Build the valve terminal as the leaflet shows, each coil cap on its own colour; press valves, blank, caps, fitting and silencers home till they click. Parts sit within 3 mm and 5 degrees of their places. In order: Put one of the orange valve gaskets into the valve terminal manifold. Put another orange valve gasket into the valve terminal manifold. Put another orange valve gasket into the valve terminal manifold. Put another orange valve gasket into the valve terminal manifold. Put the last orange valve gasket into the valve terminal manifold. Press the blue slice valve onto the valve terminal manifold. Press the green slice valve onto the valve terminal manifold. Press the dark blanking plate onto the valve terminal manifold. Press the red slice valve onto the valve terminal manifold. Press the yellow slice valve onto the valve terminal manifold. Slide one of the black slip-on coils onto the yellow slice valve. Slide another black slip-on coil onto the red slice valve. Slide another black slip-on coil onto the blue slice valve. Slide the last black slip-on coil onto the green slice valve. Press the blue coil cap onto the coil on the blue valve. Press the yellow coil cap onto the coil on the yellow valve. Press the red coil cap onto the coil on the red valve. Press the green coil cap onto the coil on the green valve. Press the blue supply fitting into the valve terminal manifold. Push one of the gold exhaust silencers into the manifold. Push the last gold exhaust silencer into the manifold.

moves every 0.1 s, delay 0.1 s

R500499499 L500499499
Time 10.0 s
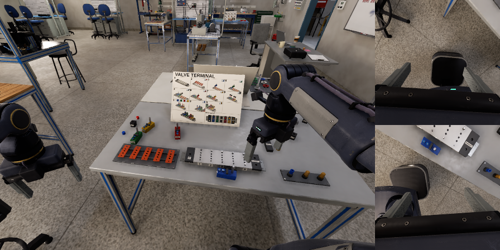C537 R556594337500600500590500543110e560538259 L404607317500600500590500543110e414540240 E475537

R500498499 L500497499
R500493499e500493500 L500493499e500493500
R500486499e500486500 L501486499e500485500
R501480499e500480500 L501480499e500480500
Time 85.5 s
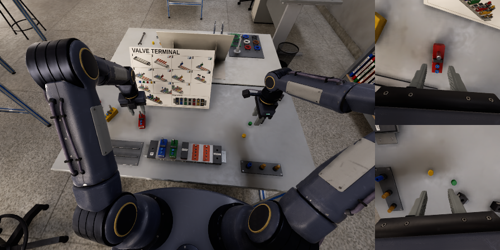C557 R575653358500600500506500600042e600559293 L438664374500600500599500511043e439551317 E506557

L500524498
L501532498
L501533499
L500526499
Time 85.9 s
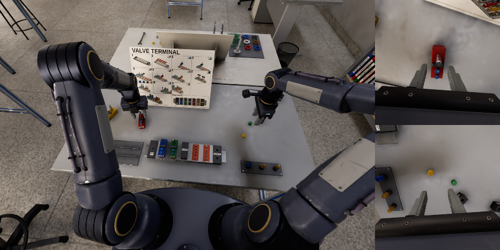C557 R575653358500600500506500600042e600559293 L438675374500600499599500511043e440558323 E506557

L499517499500500500460
L499507499500500500460
L500501499501500500460
L500499499501500500463
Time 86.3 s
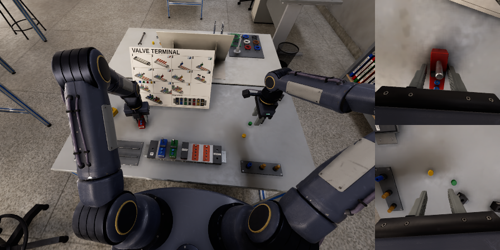C557 R575653358500600500506500600042e600559293 L438681374500600499599500511037e440561326 E506557

L500499499
hold
L500498499
L500491499
L502482498
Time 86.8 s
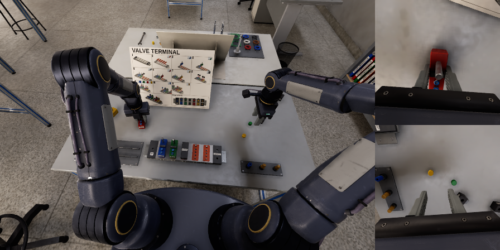C557 R575653358500600500506500600042e600559293 L438681374500600500599500511030e440560325 E506557

L507467494
L515456489500501500500
L529454480500503500500
L541462471499504500500
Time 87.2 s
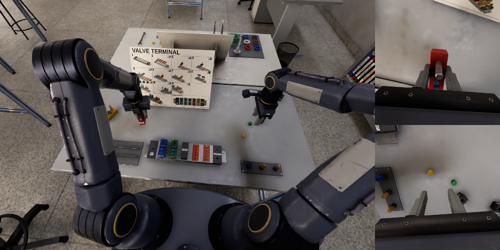C557 R575653358500600500506500600042e601559293 L445663369500600501600500509030e443548314 E506557

L548471467499505500500
L552479464500505500500
L554486462500505500500
L556490461500505500500
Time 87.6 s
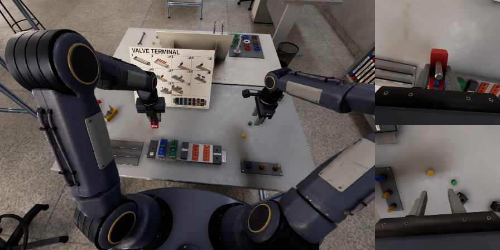C557 R575653358500600500506500600042e600559293 L465654356500600500600500503030e448540305 E506557

L556495462499505500500
L556499462499505500500
L555505462500504499500
L551513464500504499500
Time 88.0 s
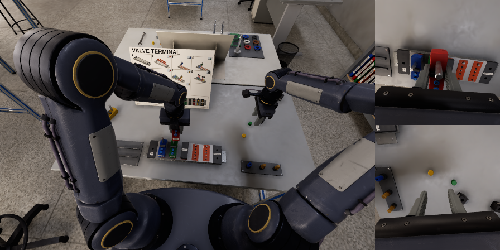C557 R575653358500600500506500600042e600559293 L492654338499600500600501495030e461536296 E506557

L544526469500504499500e541510502
L532535478
L518532487500501500500
L505522495
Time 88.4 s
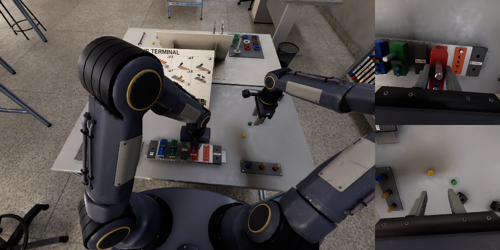C557 R575654358500600500506500600042e600559293 L507667328499600500600501491030e478542298 E506557

L500511498
L498503499
hold
hold
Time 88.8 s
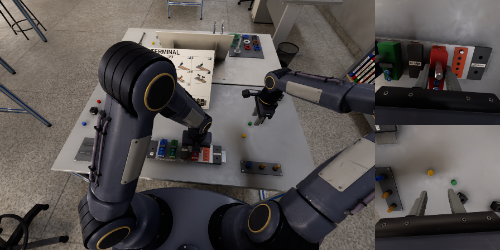C557 R575653358500600500506500600042e600559293 L507670328499600500600501491030e480543299 E506557

L499499500
hold
hold
L498499500
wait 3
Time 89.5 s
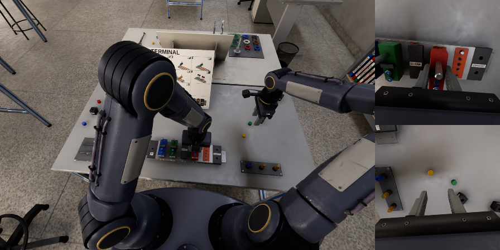C557 R575653358500600500506500600042e600559293 L507670328499600500600501491030e479543300 E506557

L500502500
L501506501
L501507501
L500506500
L499504499
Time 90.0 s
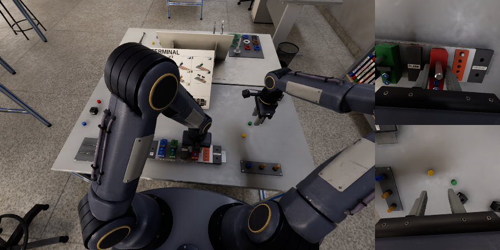C557 R575654358500600500506500600042e600559293 L507672329499600500600501491030e481545301 E506557

L499504499
hold
hold
hold
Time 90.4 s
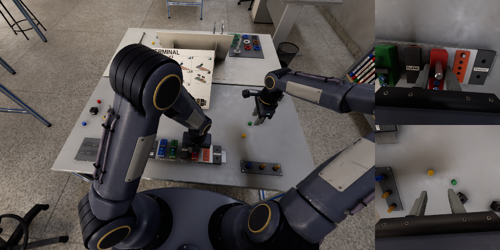C557 R575654358500600500506500600042e600559293 L507674329499600500600501491030e482546302 E506557

L499503499
L499505499
L499507499
L499509499
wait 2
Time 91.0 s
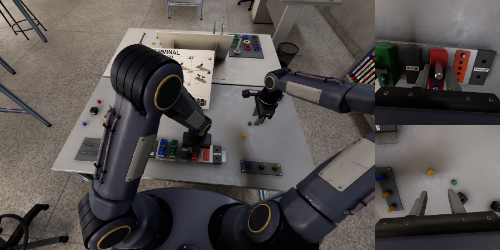C557 R575654359500600500506500600042e600559294 L507674329500600500600500491030e482546303 E506557

L499503500
L499499499
L499498499
hold
hold
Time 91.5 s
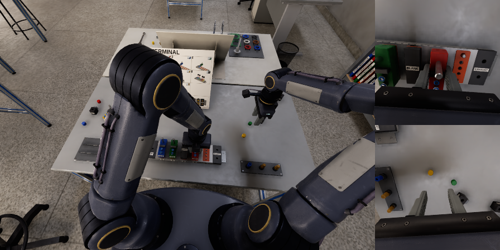C557 R575653358500600500506500600042e600559293 L507674328500600500600500491030e482546302 E506557

hold
L499498499500499500513
hold
hold
L499499500500500500500
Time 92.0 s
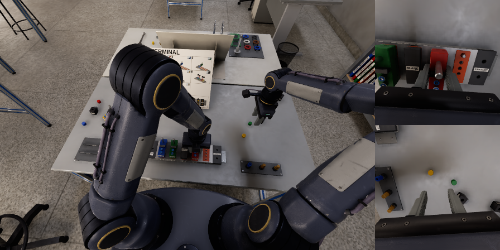C557 R575653358500600500506500600042e600559293 L507674328500600500600500491038e482546302 E506557

L499499500
L499492499
L499481499
L499466499
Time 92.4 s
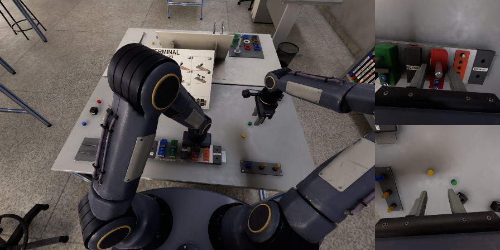C557 R575654358500600500506500600042e600559293 L507672329500600500600500491043e481545301 E506557

L497454500
L485453507
L470461515500501500500
L455477522500503500500
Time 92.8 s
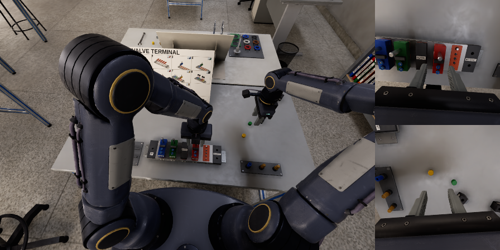C557 R575653358500600500506500600042e600559293 L503653331500600500600500491043e465535292 E506557

L446493526500504500500
L444501527499505500500
L443503528500507500500
L443504528500507501500
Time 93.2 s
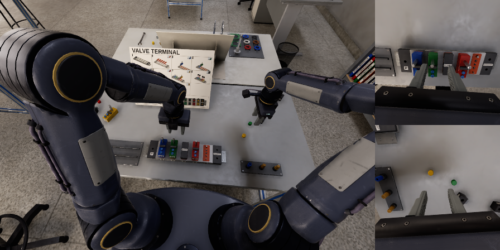C557 R575653358500600500506500600042e600559293 L484649341500600499599500485043e454535294 E506557

L444504527500507501500
L444503528501507500500
L444503528501507500500
L444503527500507501500
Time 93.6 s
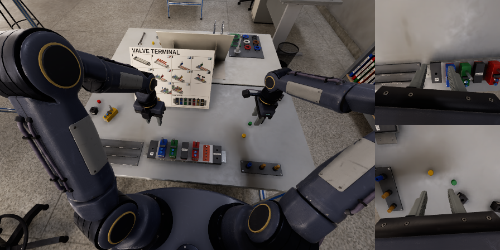C557 R575653358500600500506500600042e600559293 L459651354500600500597500475043e443538299 E506557

L444504527500507501500
L444504528501507500500
L444503528501507500500
L443503528500507500500
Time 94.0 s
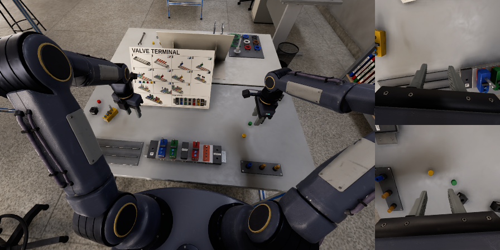C557 R575653358500600500506500600042e600559293 L434653366500600499593500465043e433543306 E506557

L444503528500506500500
L444503528501506501500
L445504527501505501500
L452511523501503500500
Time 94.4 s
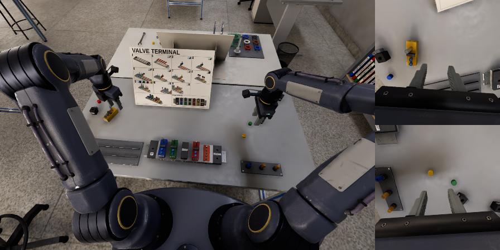C557 R575653358500600500506500600042e601559293 L410654378500600499590500455043e424553314 E506557

L463517518501502500500
L480518510
L494517503
L500510499
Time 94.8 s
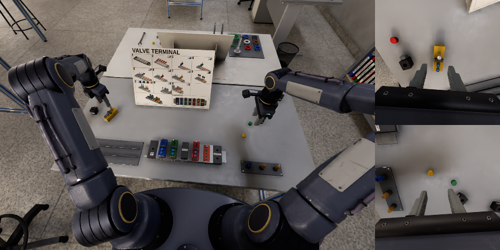C557 R575653358500600500506500600042e601559293 L393661386500600500588499452043e417565321 E506557

hold
hold
hold
hold
hold
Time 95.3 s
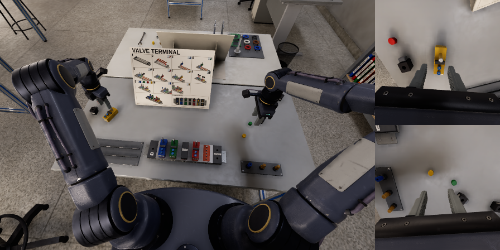C557 R575653358500600500506500600042e601559293 L393664386500600500588500452043e417567322 E506557

L501499499
L502498498
hold
hold
hold
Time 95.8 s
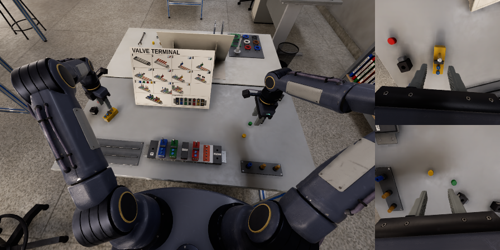C557 R575653358500600500506500600042e601559293 L394663386500600500588500452043e417566322 E506557

L500511497
L501524495
L501533494
L501535496
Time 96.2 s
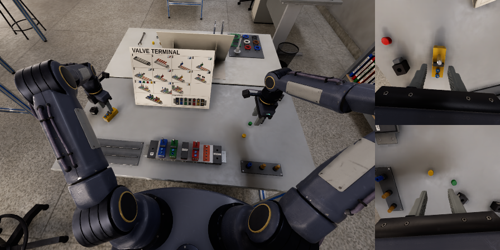C557 R575653358500600500506500600042e601559293 L394672385500600500588500452043e416570324 E506557

L500528497500499500500
L500516498500499500460
L500507499500500500460
L500501499500500500460
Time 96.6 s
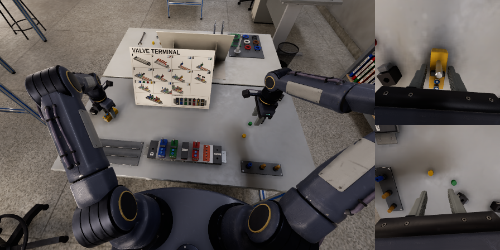C557 R575653358500600500506500600042e601559293 L394681384500600500588500453043e415575326 E506557

hold
L501499499500500500467
hold
L501498499
L501493499
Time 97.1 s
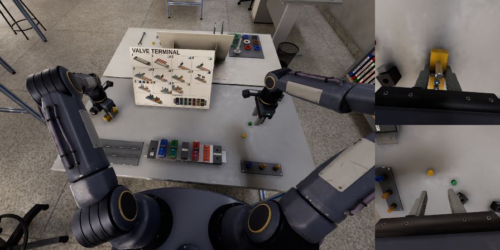C557 R575653358500600500506500600042e601559293 L394681384500600499588500453030e415574326 E506557

L503487498
L511479493501497500500
L520472487500494500500
L529467481500489500500
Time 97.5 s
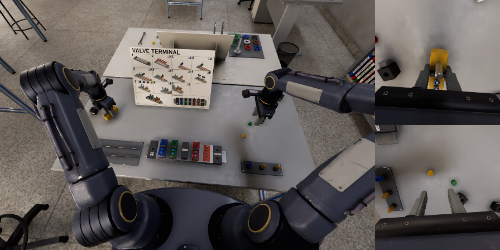C557 R575653358500600500506500600042e601559293 L397675382500600500590500456030e417570324 E506557

L536466478500486500500e525463482
L536471478499487500500
L533478480499490500500
L522491486
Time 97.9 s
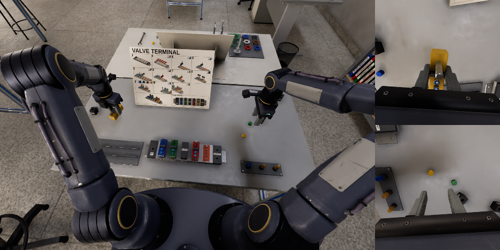C557 R575653358500600500506500600042e600559293 L414661373500600500597500475030e428552314 E506557

L510502492
hold
L501501499
hold
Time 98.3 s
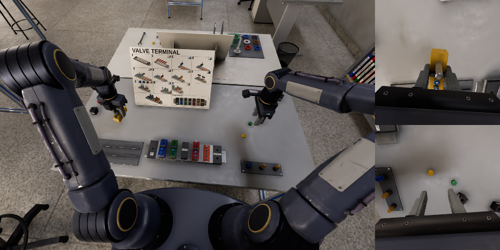C557 R575653358500600500506500600042e601559293 L416662371500600500597500475030e429551314 E506557

hold
B500499501
L500499499500499500500 B504492505
B511480512
B517467521
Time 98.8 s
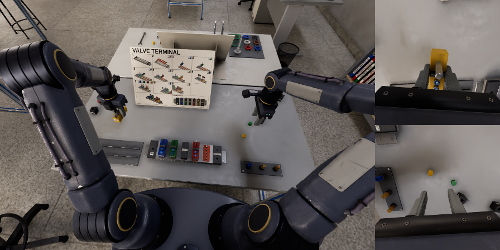C557 R575653358500600500506500600042e602559294 L417662371500600500597500476030e430551314 E506557

B522458527
B525452530
B525453530
B523457528
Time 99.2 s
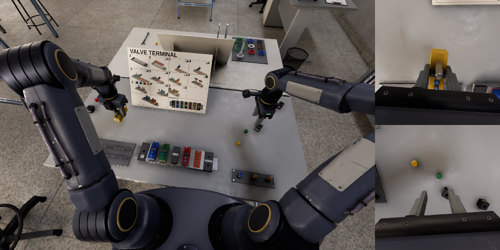C557 R575654358500600500506500600042e602559295 L416662371500600499597500476030e430551314 E506557

B518466522
B511479514
hold
hold
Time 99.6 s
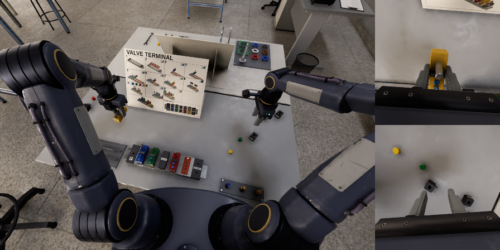C557 R574654358500600500506500600042e599559292 L416662371499600499597500476030e428551313 E506557

hold
hold
hold
hold
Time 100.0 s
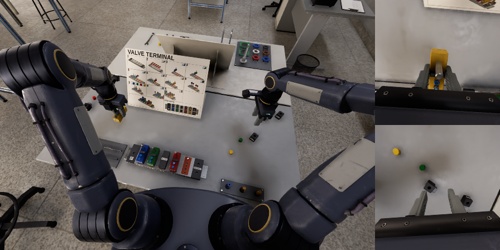C557 R575653358500600500506500600042e601559293 L416662371500600499597500476030e429551314 E506557

hold
R511502505500506500500 L509497492
R523504511500514500500 L521494484
R531506515500529500500 L534491475
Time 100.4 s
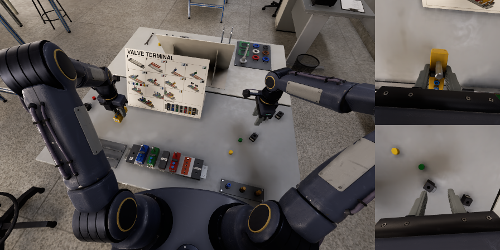C557 R577654359500600500510500600042e601559293 L418662370500600499597500476030e430550313 E506557

R533506516500543500500 L544489467
R532506516501550500500 L549488463
R530506516501551500500 L549488462
R531506516500553499500e499512513 L551489461
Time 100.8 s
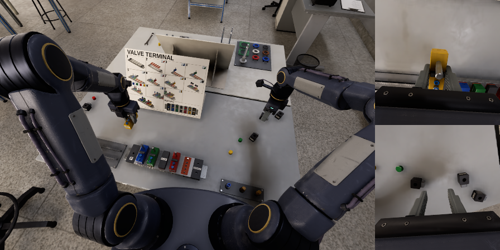C557 R592657367500600500570500572042e600564298 L438657355500600500597500476030e438539301 E506557

R530506516500553499500e499514514 L550489461
R530505515501552500500 L549488462
R530505515501552500500 L550488462
R530506516500552499500 L550488462
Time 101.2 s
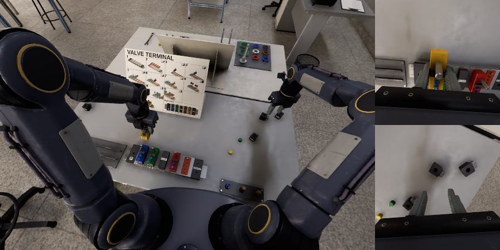C557 R604660374500600500600500509042e600568302 L458653341499600500597501476030e442534293 E506557

R530508516500551499500 L550489463
R531513517501547500500 L550490462
R531518516501538500500 L549493462
R522521510500524500500 L547507464
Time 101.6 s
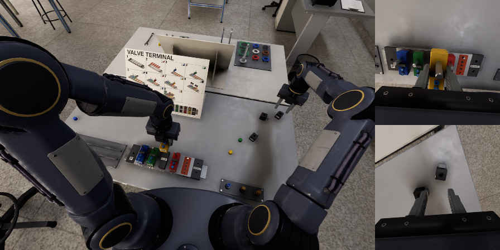C557 R617664382500600500578500438042e599578310 L480649325499600500597501476030e448531284 E506557

R508519504 L540523470
R501511501500501499500 L524538481
L508546492
L500539499
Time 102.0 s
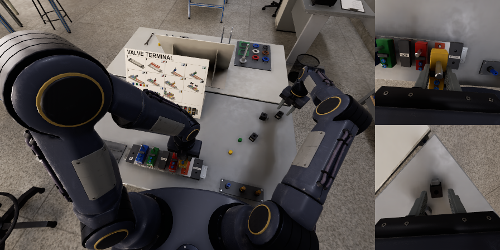C557 R623672385500600499563500422042e598588315 L497661312499600500597501476030e469535290 E506557

L498523500
L499510500
L499503500
hold
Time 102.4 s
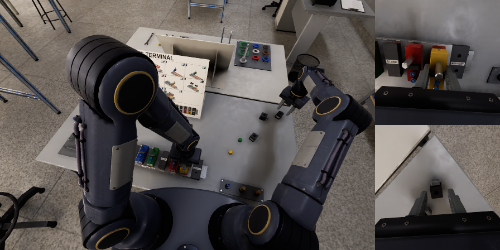C557 R623672385500600499563500423042e598587315 L496670312500600499597500476030e474538294 E506557

hold
hold
L499499499
hold
L498499499
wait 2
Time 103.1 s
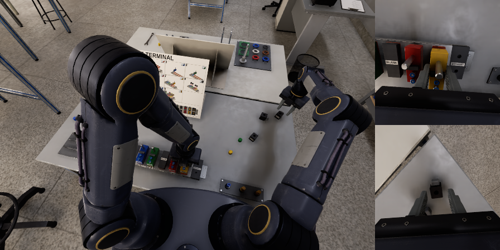C557 R623672385500600499563500423042e598587315 L496670312500600500597500476030e474538294 E506557

hold
R496509498501497500500 L499503499500499500500
R493519497501494500500 L500507500
R494520497500495500500 L500507500
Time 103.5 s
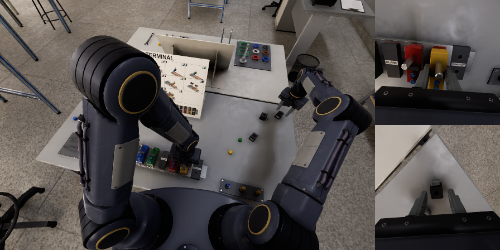C557 R622675384500600500566500425042e599588315 L496671312500600499597500477030e474539294 E506557

R498513498 L499506499
R499506499 L499505499
R499501499 L499504499
hold
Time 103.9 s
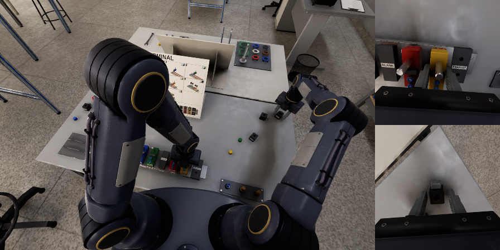C557 R621680384500600500568500427042e599590315 L496674312500600499597500477030e477541297 E506557

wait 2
R499499499500500500460 L499503499
R499499499500500500460 L499506499
R499499499500500500460 L499508499
L499509499
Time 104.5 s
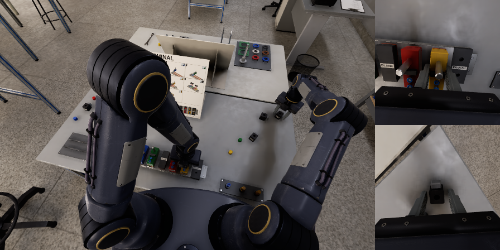C557 R622680384500600500568500427042e599590316 L497674313500600500597500477030e477541297 E506557

R499498500500500500464 L499509499
R499497500 L499508499
R499490500 L499504499
R499481500 L498500499
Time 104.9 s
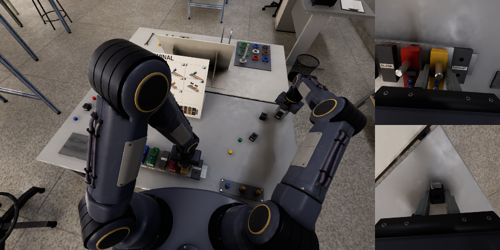C557 R621679384500600500568500427027e599590315 L496674312500600500597500477030e478541297 E506557

R499467499 L498499499
R499456498e500480493
R499451499e499481493
R499455499
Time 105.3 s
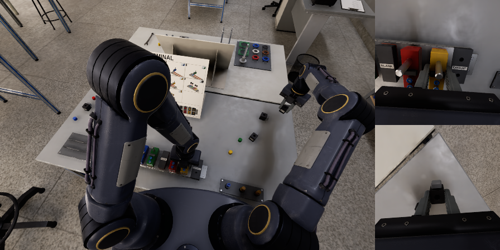C557 R621665384500600500568500427027e599583313 L496674312500600500597500477030e477541297 E506557

R498463500
R498476499
R499488499
hold
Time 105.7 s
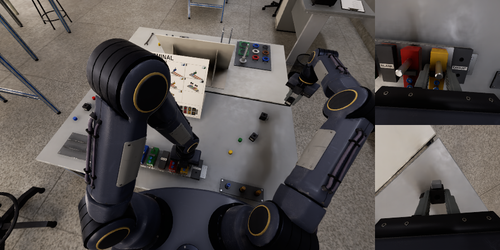C557 R621651384500600500568500427027e597577311 L496674312500600500597500477030e477541297 E506557

R499499499
hold
L499499499500500500513
hold
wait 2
